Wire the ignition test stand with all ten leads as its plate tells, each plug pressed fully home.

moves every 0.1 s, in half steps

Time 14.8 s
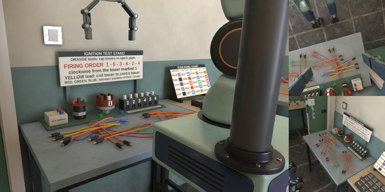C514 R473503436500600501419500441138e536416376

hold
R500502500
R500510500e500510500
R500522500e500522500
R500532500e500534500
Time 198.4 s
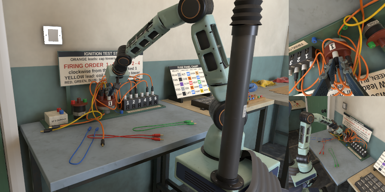C514 R455567535466569563411497455013e539476444

R496506504496500498500
hold
hold
R498508504498500500500
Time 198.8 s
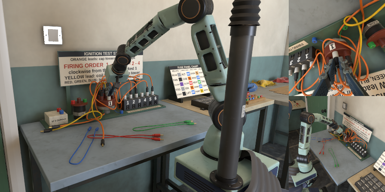C514 R454566535467571563411498455013e540476444

hold
hold
R498502502496500498500
R498498502
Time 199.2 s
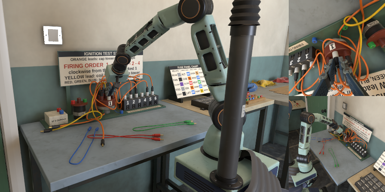C514 R454566535467571562411498455013e540476445

hold
hold
R498498500500500500510
R498498500500500500507
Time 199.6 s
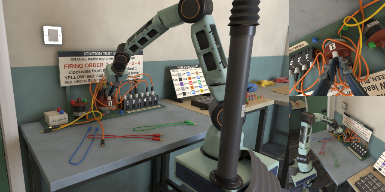C514 R454566535468572561411498455013e540476445

hold
hold
R502498498
R507484489
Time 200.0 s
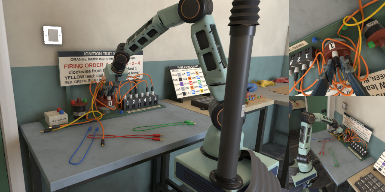C514 R454566535468572561411498455020e540476445

R510468473498500502503
R498452454491504507500
R477448438485508513500
R444458427474512520500
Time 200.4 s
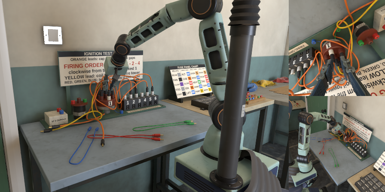C514 R453557526465574558410491458023e548474442

R418470421464518527500
R410490423451524532500
R417508429443528536500
R434528445441528535500
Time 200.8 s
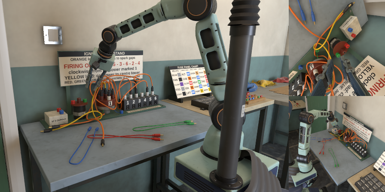C514 R436554510456581539410460483023e542475444

R447544456439530533500
R457554462435532531500
R460556467432532529500
R464556469432530525500
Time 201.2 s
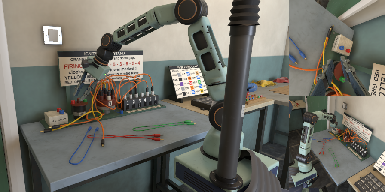C514 R425564501443582512423443527024e537478451

R464558469430530521500
R464558469430530517500
R464558471429528514500
R468552473433524511500
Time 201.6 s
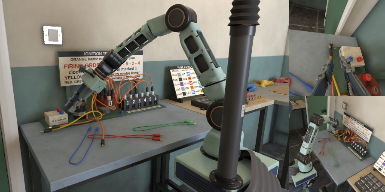C514 R418576494433573484440459569024e531484463

R470548478439522507500
R477536482454516504500
R487526487468510501500
R494512494482504501500
